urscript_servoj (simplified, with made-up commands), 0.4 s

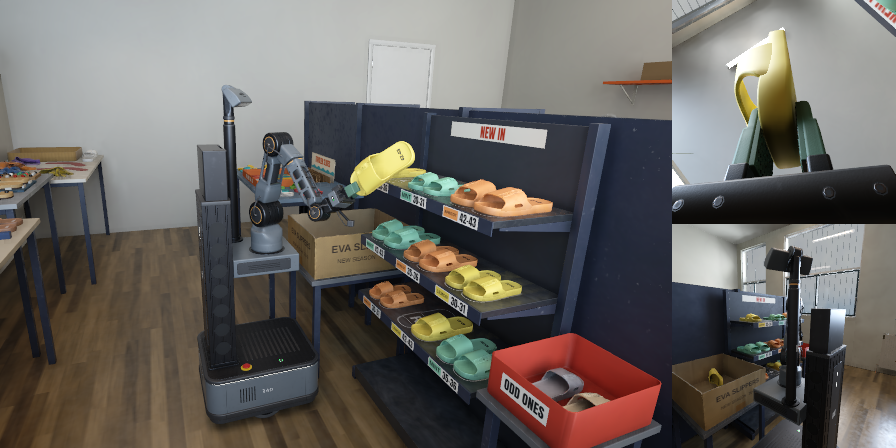R joints 64 9 132 -17 -89 -5, 310 -396 1067, 58 -56 59, 79 57 -24, 23. Torso joints 327. Base. Camera -360 -1817 1375, 37 89 -27, 93 -37 3
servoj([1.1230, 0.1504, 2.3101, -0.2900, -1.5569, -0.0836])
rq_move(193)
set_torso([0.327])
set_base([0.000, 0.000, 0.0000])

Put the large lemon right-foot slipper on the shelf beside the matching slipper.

servoj([1.3470, 0.4400, 2.1786, -0.5078, -1.6776, -0.3931])
rq_move(253)
set_base([0.000, 0.000, -0.0003])
